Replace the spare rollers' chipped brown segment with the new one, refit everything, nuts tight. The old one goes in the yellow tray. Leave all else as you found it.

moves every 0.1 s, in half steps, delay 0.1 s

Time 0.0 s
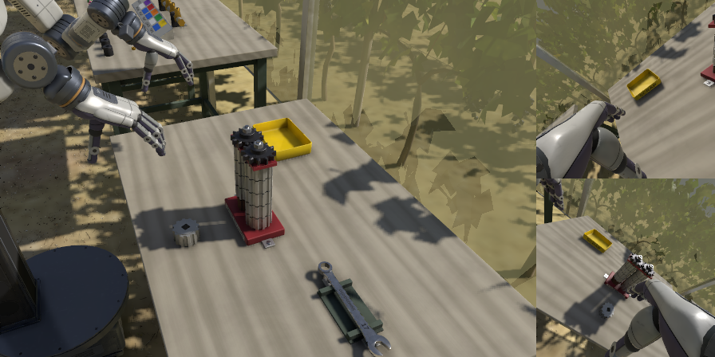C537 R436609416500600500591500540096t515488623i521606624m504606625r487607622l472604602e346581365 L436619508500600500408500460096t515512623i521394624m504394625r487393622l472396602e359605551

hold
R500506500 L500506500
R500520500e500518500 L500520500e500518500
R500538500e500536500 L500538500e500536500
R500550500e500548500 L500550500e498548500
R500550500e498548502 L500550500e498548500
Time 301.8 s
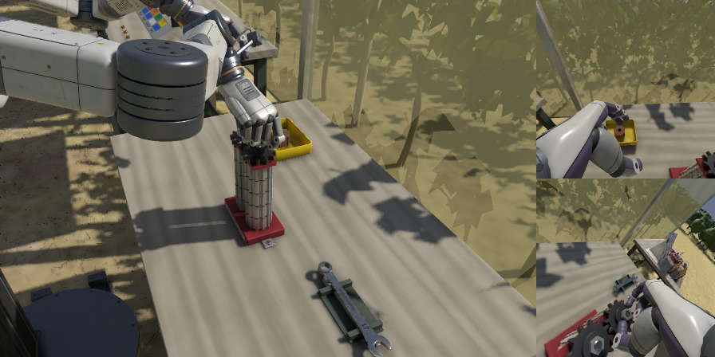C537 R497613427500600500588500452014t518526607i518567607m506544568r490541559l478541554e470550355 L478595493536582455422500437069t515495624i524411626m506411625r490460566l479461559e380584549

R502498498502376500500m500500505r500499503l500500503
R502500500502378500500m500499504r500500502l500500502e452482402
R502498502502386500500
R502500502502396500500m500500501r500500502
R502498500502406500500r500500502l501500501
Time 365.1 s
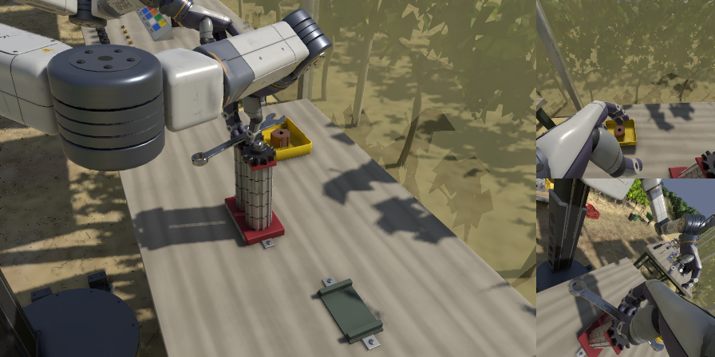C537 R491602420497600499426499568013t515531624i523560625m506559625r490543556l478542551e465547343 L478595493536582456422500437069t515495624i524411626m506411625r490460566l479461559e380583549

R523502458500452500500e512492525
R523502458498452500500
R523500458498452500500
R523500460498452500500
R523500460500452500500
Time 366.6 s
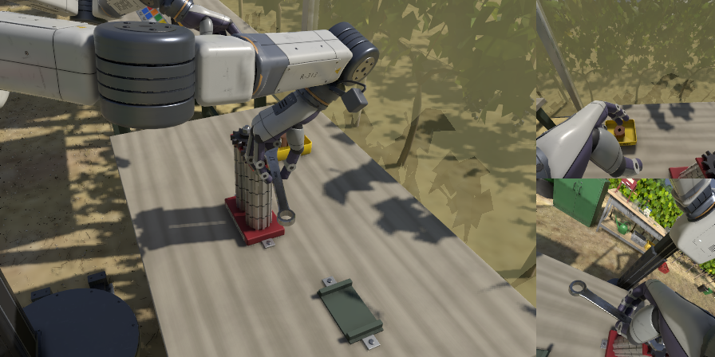C537 R505606397499600497402498483013t515531624i523560625m506559625r490543556l478542551e470544355 L478595493536582456422500437069t515495624i524411626m506411625r490460566l479461559e380584549

hold
R495510508498502502500
R493520515
R490522521
R490516521
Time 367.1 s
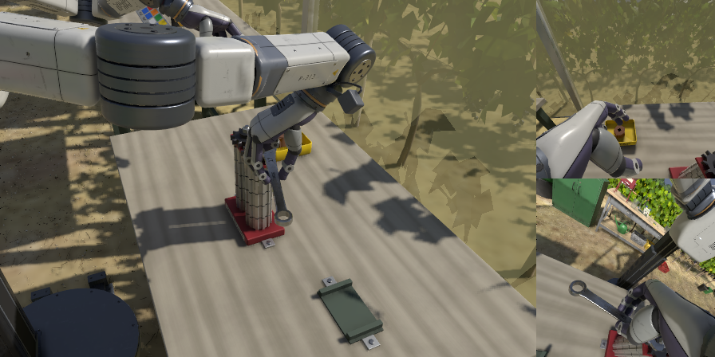C537 R503609399499600496401498483013t515531624i523560625m506559625r490543556l478542551e470546357 L478595493536582456422500437069t515495624i524411626m506411625r490460566l479461559e380584549

R490510521
R490504523
R490500523
R488500521500502500500
R489500515500506500500
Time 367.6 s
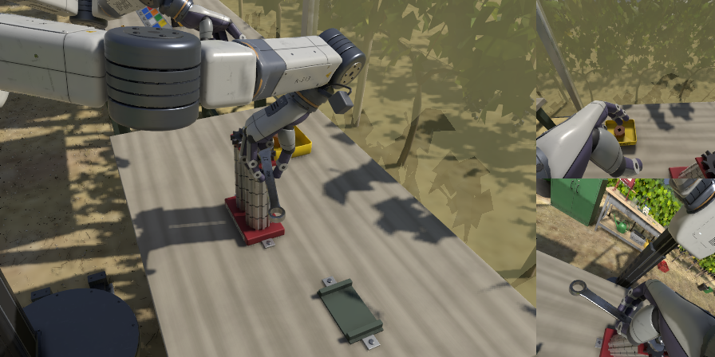C537 R501611404499600496401498484013t515531624i523560625m506559625r490543556l478542551e471547359 L478595492536582456422500437069t515495624i524411626m506411625r490460566l479461559e380584549

R487500509500514500500
R480500504500524500500
R472498504502534500500
R467498505502540500500e487496459
R467498507500542500500
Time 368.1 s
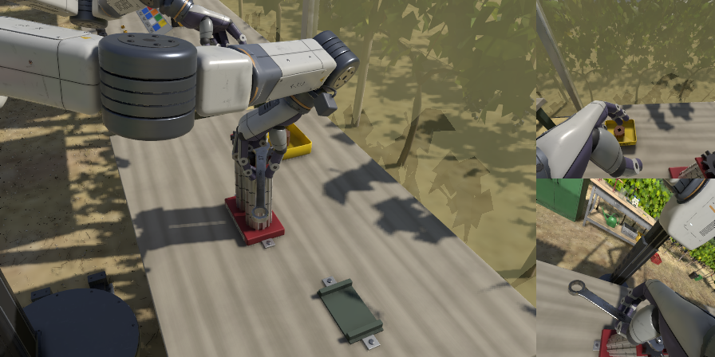C537 R496611405498600496400498502013t516531624i523559625m506559625r490543556l478542551e469548352 L478595492536582456422500437069t515495624i524411626m506411625r490460566l479461559e380584549

R467498509500542500500
R467498511502542500500
R471498514502542500500
R471498516502542500500
R471498518500544500500
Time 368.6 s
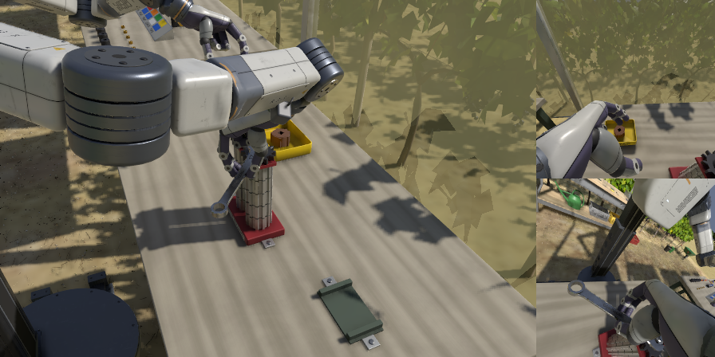C537 R489611407497600497407498537013t516531625i523559625m506559625r490543556l478542551e464548342 L478595492536582456422500437069t515495624i524411626m506411625r490460566l479461559e380583549

R472496520500544500500t498514496i499495498
R474498522502542500500e479494464
R476498524502542500500e480492468
R478498526502542500500
R478498528500542500500
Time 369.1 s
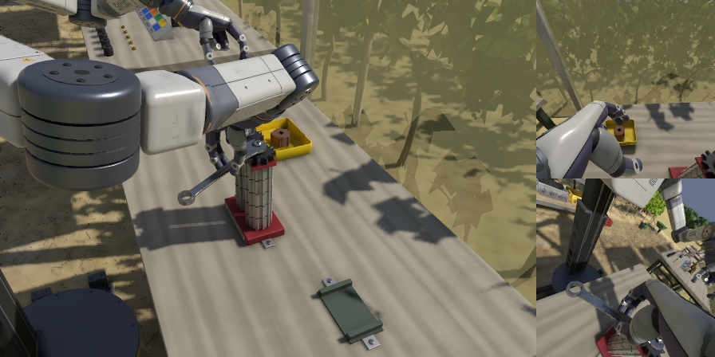C537 R483611410496600498424498565013t516530625i523559625m506558625r490543556l478542551e460547335 L478595492536582456422500437069t515495624i524411626m506411625r490460566l479461559e380583549

R480498528500542500500
R484498531502542500500
R486498531502542500500
R487498531502544500500t497515496
R489498533500544500500
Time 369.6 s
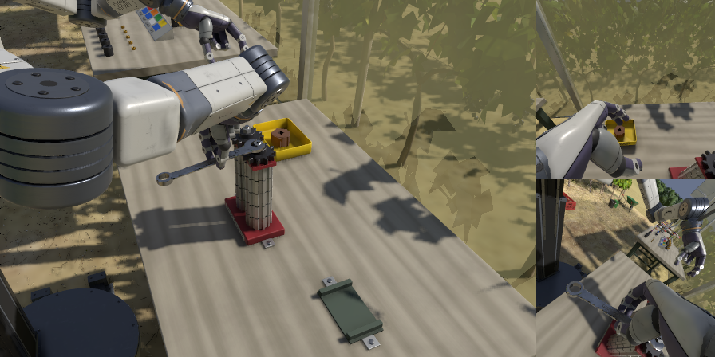C537 R478611416495600500451498587013t516530625i523558625m506558625r490543556l478542551e456547329 L478595492536582456422500437069t515495624i524411626m506411625r490460566l479461559e380583549

R493498534500540500500e495488492
R496496524502526498500
R501496512
hold
hold
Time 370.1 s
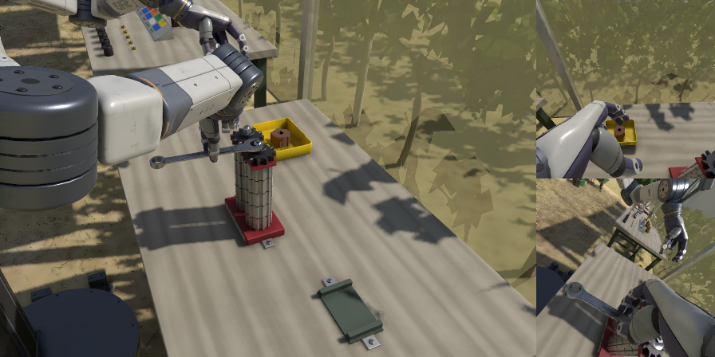C537 R475611421495600501475498597013t515529625i523558625m506558625r490543556l478542551e454545326 L478595492536582456422500437069t515495624i524411626m506411625r490460566l479461559e380583549

R506498494500486500500
R509498487500476500500
R509500489500478500500
R504500494
hold
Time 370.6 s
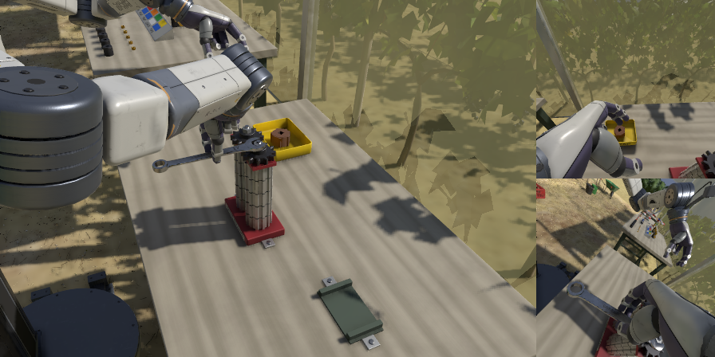C537 R476611420495600501464497593013t515530625i523559625m506558625r490543556l478542551e455546327 L478595493536582456422500437069t515495624i524411626m506411625r490460566l479461559e380583549

hold
hold
hold
hold
R502500498
hold
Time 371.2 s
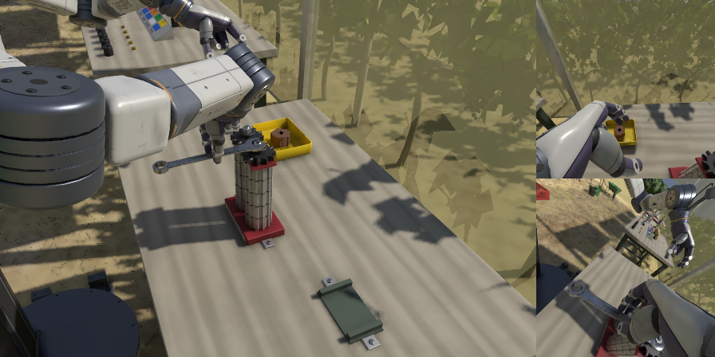C537 R477611419495600501464498593013t515531625i523559625m506559625r490543556l478542551e455546327 L478595493536582456422500437069t515495624i524411626m506411625r490460566l479461559e380583549

hold
hold
R494500496
R489500491
R479500484
R474498480
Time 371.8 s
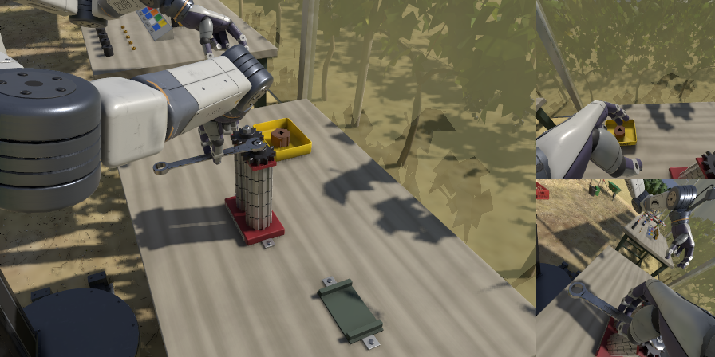C537 R476611418495600501464497593013t511531624i523560625m506560625r490543556l478542551e453546326 L478595493536582456422500437069t515495624i524411626m506411625r490460566l479461559e380583549

R473490482t504513496m500492496
R479480486
R489468491t505511497i500496499m500493498
R498464496
R506468496500504500500t501495503i501501502m501501503r500497510l501497509
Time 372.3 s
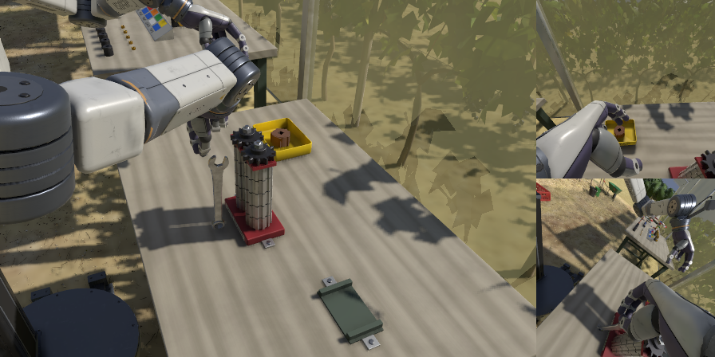C537 R471607415495600501464497593000t515543621i523554623m506553623r490543556l478542551e451545322 L478595492536582456422500437069t515495624i524411626m506411625r490460566l479461559e380583549

R508482497500506500500t500495503i501500502m501499502
Rt500497503i501499502m500498502
R500500498t500502501i500496500m500497500
Rt500504500i500495499m500498500
Rt500505499i499496499m500497499
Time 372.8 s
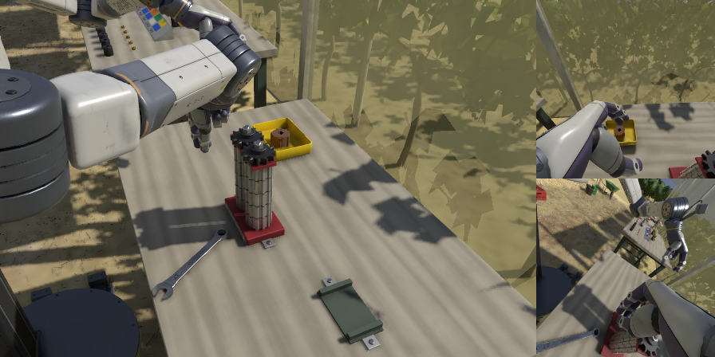C537 R473603415495600501466498594000t515540625i524553626m506551625r490540566l479539560e450544321 L478595492536582456422500437069t515495624i524411626m506411625r490460566l479461559e380583549

Rt500505498r500500499l500500499
Rt500497500i501509502m499493494
Rt500480503i501524504m498487480
Rt498459502i496541502m498488464
Rt498455499i494540498m500497458r500500501l500500501
Rt501467497i492530495
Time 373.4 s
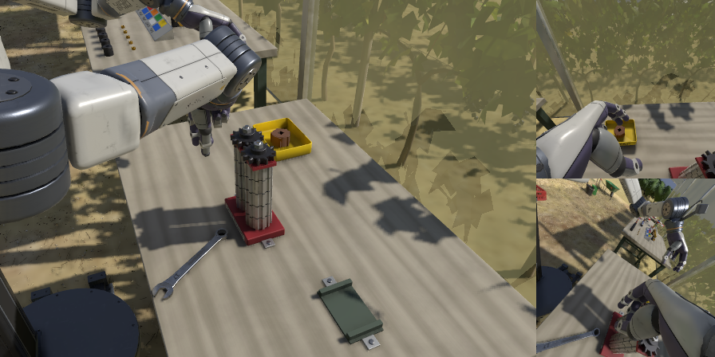C537 R473603415495600501466498594030t514515628i523583629m504537597r490540565l479539559e450544321 L478595493536582456422500437069t515495624i524411626m506411625r490460566l479461559e380583549

Rt501481496i494516495
Rm501502497
Rt500496499m501502497
hold
R496504506500508500500t500508501i499492500
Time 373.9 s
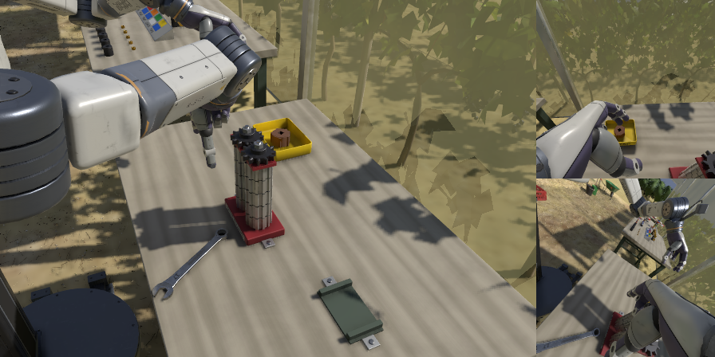C537 R473603415495600501466498594069t515488623i515602625m506543576r490540566l478539560e450544321 L478595493536582456422500437069t515495624i524411626m506411625r490460566l479461559e380583549

R480520521502532502500t500512501i499489500
R467536536504554504500t500514501i500489500
R461540539506562504500i500490500
R463536537506560504500t500505499i500488500
R463534535506556504500t500503498i500488500
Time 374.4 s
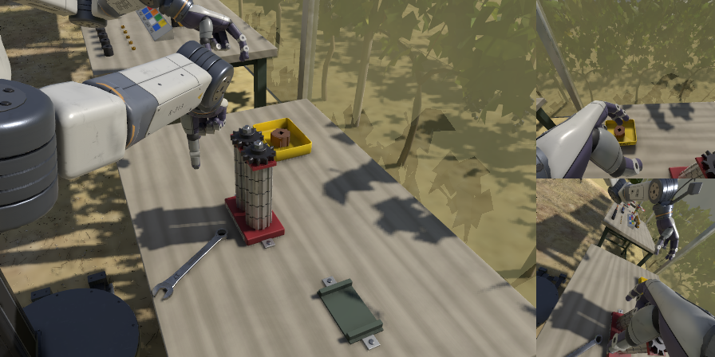C537 R466610421494600505500495600047t515504625i515587626m506544574r490540566l478539560e447546319 L478595493536582456422500437069t515495624i524411626m506411625r490460566l479461559e380583549

R465534535506554504500t500509500i500490500
R465534533506554504500t500511500i500495500e505536508
R469534534506554504500t500511500e505560512
R474538530506562504500t500499500i500497500
R480544526506570504500t500503500i501493499m500500498r500500499l500500499
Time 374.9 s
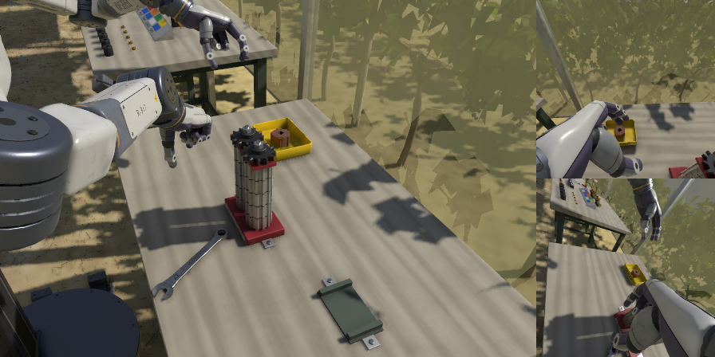C537 R458618429493599511540493591031t515514625i515576625m506544574r490540566l478539560e448552321 L478595493536582456422500437069t515495624i524411626m506411625r490460566l479461559e380583549

R488546521508578505500t500499500i500499500m499500500r499500500l501500500
R501550512508586505500t500507499i500496499m500500499r500500499l500500499
R516554499508590505500t500504500i500504501m500500501r500500501l501500500
R533556483508590505500i500503500
R547558470507590507500
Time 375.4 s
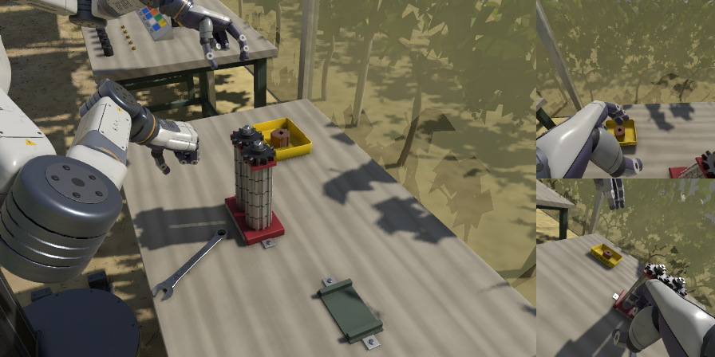C537 R457631433500598521592492539025t515518624i515573625m506544574r490540566l479539559e450577332 L478595493536582456422500437069t515495624i524411626m506411625r490460566l479461559e380583549

R557558458507592507500
R566558453506592506500
R568558451506592506500e493546536
R561560459506582506500e495538534
R540560471504556504500
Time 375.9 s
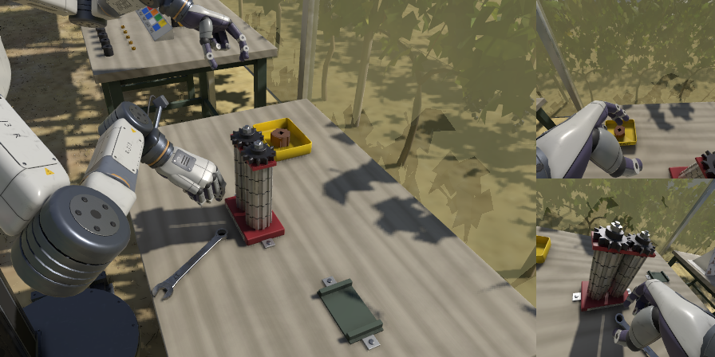C537 R472645423511597523593498463026t515518625i515575625m506544574r490540566l479539559e447589340 L478595493536582456422500437069t515495624i524411626m506411625r490460566l479461559e380583549

R521552484500528502500
R506530494500510502500
hold
R500502500500500500500
hold
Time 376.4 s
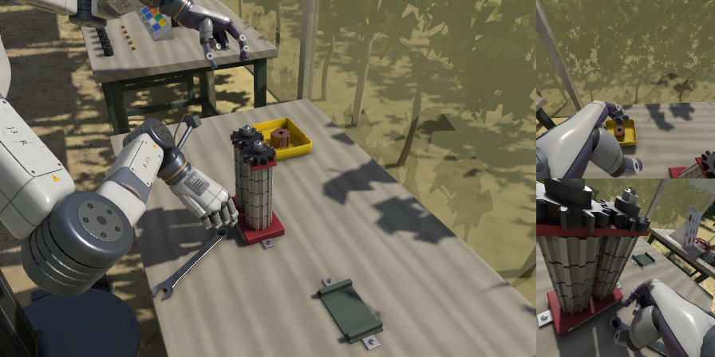C537 R477653420514597522584501446026t515518625i515575625m506544574r490540566l479539559e445592342 L478595493536582456422500437069t515495624i524411626m506411625r490460566l479461559e380583549

R500502500
R500516500
R502534500
R502544500498502500500
R502540500
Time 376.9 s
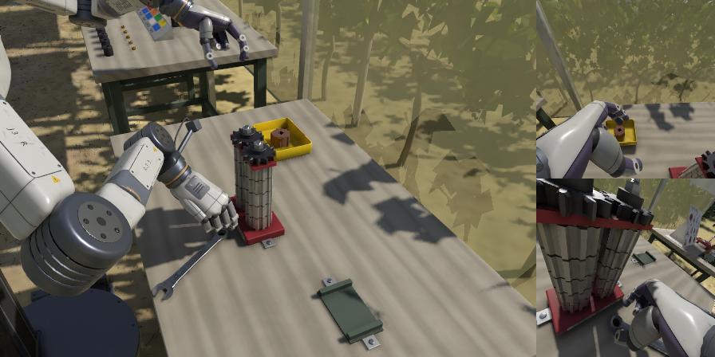C537 R477657420514597522584500446026t515518625i515575625m506544574r490540566l479539559e445594342 L478595493536582456422500437069t515495624i524411626m506411625r490460566l479461559e380583549

R500534500
R500528500
R500518500
hold
R500504498
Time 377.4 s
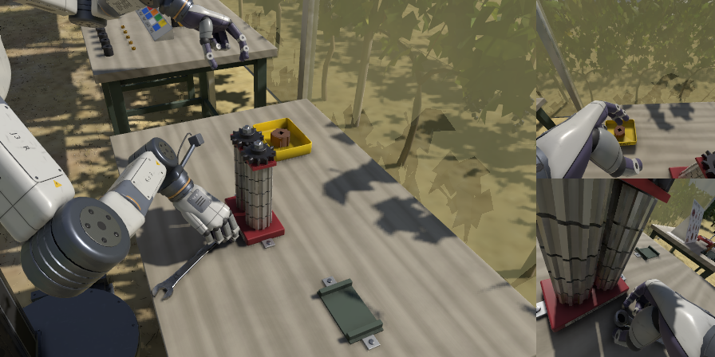C537 R477664420514597521584500445025t515519625i515575625m506544574r490540566l479539559e443597344 L478595493536582456422500437069t515495624i524411626m506411625r490460566l479461559e380583549

Rt500504500i500497500e506496500
Rt500505500i500496500
Ri500496500
Rt500506500i500496500
Ri500496500
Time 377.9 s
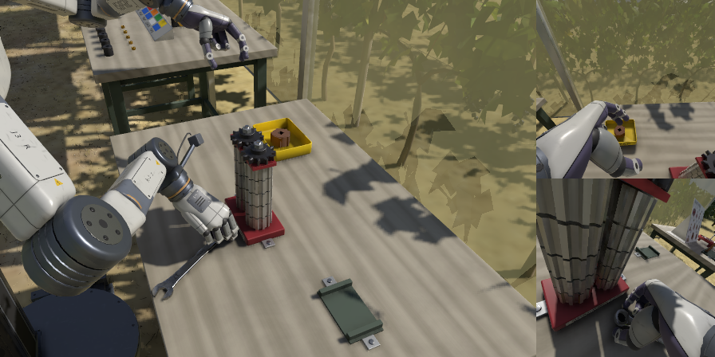C537 R477664420514597521584500445022t515520625i515572625m506544574r490540566l479539559e444596344 L478595493536582456422500437069t515495624i524411626m506411625r490460566l479461559e380583549

Rt500506499i500496500
Rt500507499i500496500
Ri500496500
Rt499505500i499496500
Rt499504500i500496500
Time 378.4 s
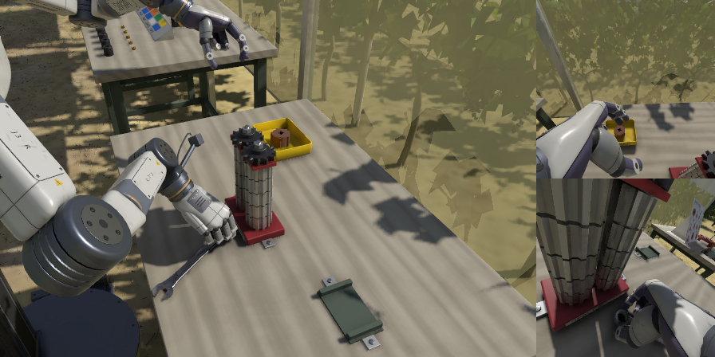C537 R477664420514597521584500445015t516525624i516566625m506544574r490540566l479539559e444596344 L478595493536582456422500437069t515495624i524411626m506411625r490460566l479461559e380583549

Rt499505500i500495500
Rt499506500i500495500
Rt499504499i500498499
Rt500508498i501494498m500500499r500500498l500500499
Rt500512497i501491497m500500497r500500497l500500497
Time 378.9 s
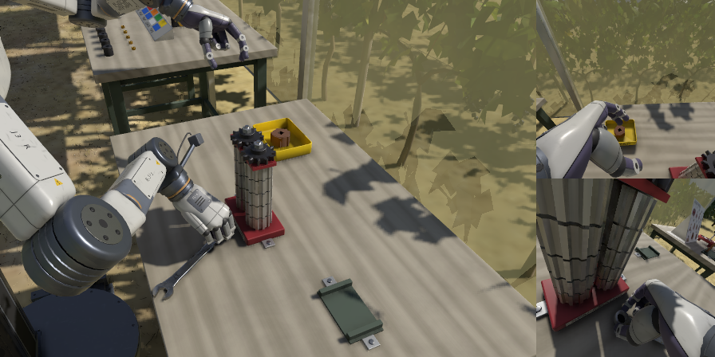C537 R477664420514597521584500445012t516526625i515563626m506544574r490540566l479539559e444596344 L478595493536582456422500437069t515495624i524411626m506411625r490460566l479461559e380583549

hold
Rt500512497i501491497m500500497r500500497l501500497
Rm500500497r500500497l501501497
Rt500512497m500500497
Rm500500497r500500497l500500498
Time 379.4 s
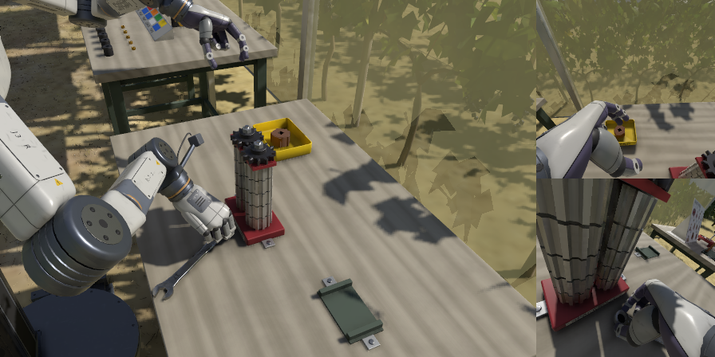C537 R477664420514597521584500445011t516527625i515562625m506544570r490540562l479540555e444596344 L478595493536582456422500437069t515495624i524411626m506411625r490460566l479461559e380583549

R500496498m500500497r500500497l500500498
R502476498
R502454498t500510498i501492498m500500497r500501497l500501498
R500440500t501507499i501495499m500500497r500501498
R498438500m500500499r499502500l500501500
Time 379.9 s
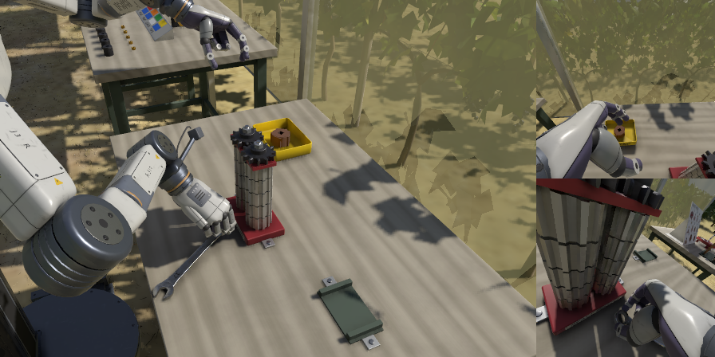C537 R477659420514597521584500445010t515528625i515563625m507544566r490540558l479540552e444595343 L478595493536582456422500437069t515495624i524411626m506411625r490460566l479461559e380583549

R500438500i501493498e515478493
R502440500t500508498i501492498
R502440502t500509498i501491498r500501500
R500440500t500510497i501490497m500501499r500501499l500501499
R498442500t501511497i502489497r500501498
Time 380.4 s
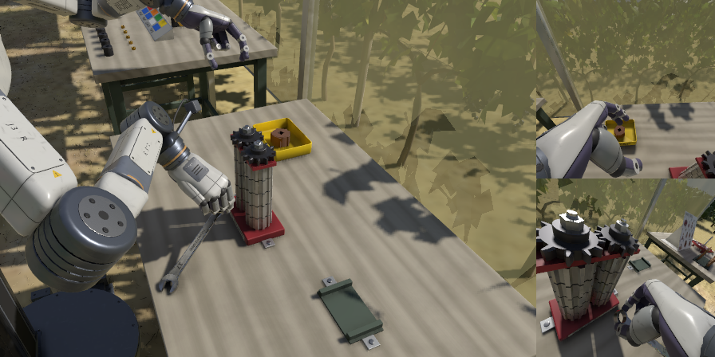C537 R477642420514597521584500445010t515528625i515563626m507544565r490542558l478541552e448589341 L478595493536582456422500437069t515495624i524411626m506411625r490460566l479461559e380583549

R500444500m500501498
R502452502496500502500e518482503
R502460502494500504500
R502464502492500505500
R500464502491500507500
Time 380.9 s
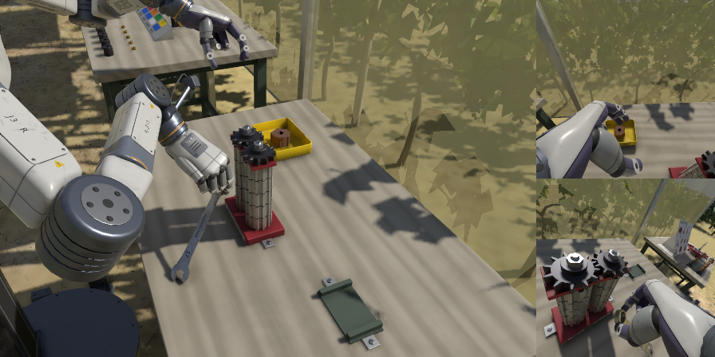C537 R477631420513597518584499445011t515528624i516563626m507545563r490543557l478542551e450586342 L478595493536582456422500437069t515495624i524411626m506411625r490460566l479461559e380583549

R500464502489500507500
R502464502489500507500
R502466502491500507500e523480518
R502464502492500505500e535456517
R502464502492500505500e545432516
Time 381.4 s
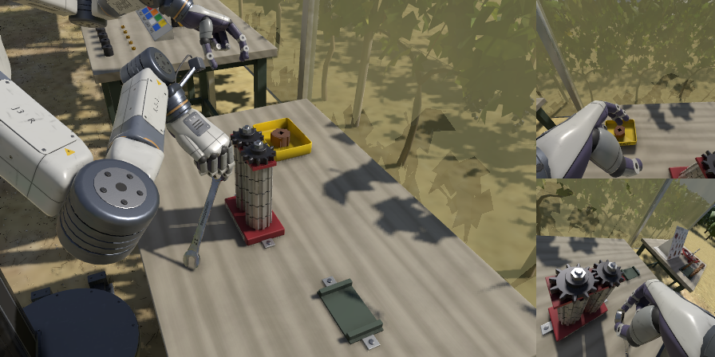C537 R477623420507599511584500445011t515528624i516563626m507545563r490543557l478542551e455584346 L478595493536582456422500437069t515495624i524411626m506411625r490460566l479461559e380583549

R502464502489500507500e547422518
R502464502491500507500e539426517
R500464502491500507500e533430519
R500464500491500507500t503511498i501489497e527434516
R500470500492500505500e521446516
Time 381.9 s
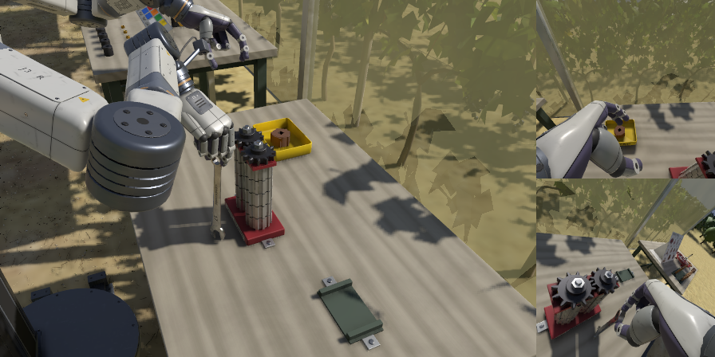C537 R477614420502600503584500445011t515528624i516563626m507545563r490543557l478542551e464567350 L478595493536582456422500437069t515495624i524411626m506411625r490460566l479461559e380583549

R500482500e511470509
R500494500498500502500
Rt500510497
hold
hold
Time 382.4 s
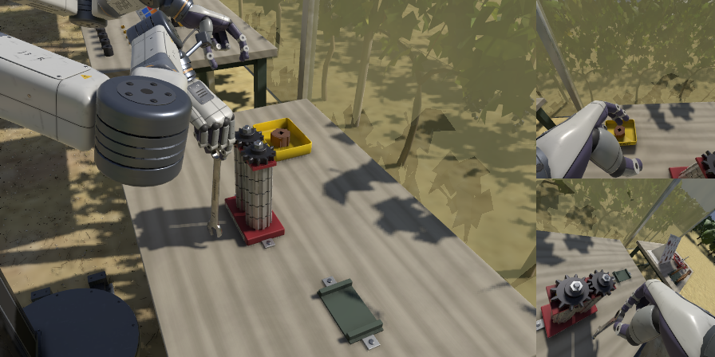C537 R477611420500600500584500445011t517528625i515563626m507545563r490543557l478542551e467559352 L478595493536582456422500437069t515495624i524411626m506411625r490460566l479461559e380583549

R500488500
R500474500e506470500
R509466491500496500500e503454486
R522470478500492500500e494454469
R533482461500488500500
